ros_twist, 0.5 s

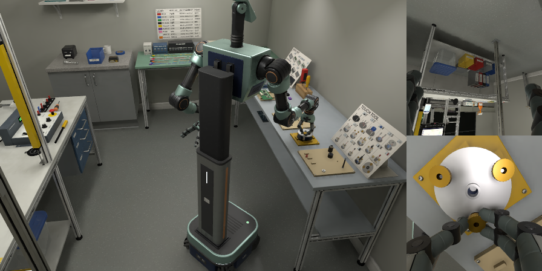R 515 -252 929, 0 0 -100, 27 -96 0, 11, tips 0 -14 145, 12 14 146, -12 14 146. L -28 299 882, -76 10 -65, -14 -99 0, 126, tips 0 75 145, 12 -74 147, -12 -74 147. Base. Camera -1138 -912 1964, 60 59 -54, 69 -72 -1

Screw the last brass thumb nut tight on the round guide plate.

right_twist: {linear: {x: 0.004, y: 0.000, z: 0.000}, angular: {x: 0.01, y: -0.02, z: -2.12}}
right_gripper: {position: 0.000}
right_thumb: {thumb_x: 0.000, thumb_y: -0.010, thumb_z: 0.006}
right_index: {index_x: 0.000, index_y: 0.009, index_z: 0.004}
right_middle: {middle_x: 0.000, middle_y: 0.007, middle_z: 0.002}
left_twist: {linear: {x: 0.000, y: 0.000, z: 0.000}, angular: {x: 0.00, y: 0.00, z: 0.00}}
left_gripper: {position: 0.126}
left_thumb: {thumb_x: 0.000, thumb_y: 0.000, thumb_z: 0.000}
left_index: {index_x: 0.000, index_y: 0.000, index_z: 0.000}
left_middle: {middle_x: 0.000, middle_y: 0.000, middle_z: 0.000}
cmd_vel: {linear: {x: 0.000, y: 0.000}, angular: {z: 0.000}}
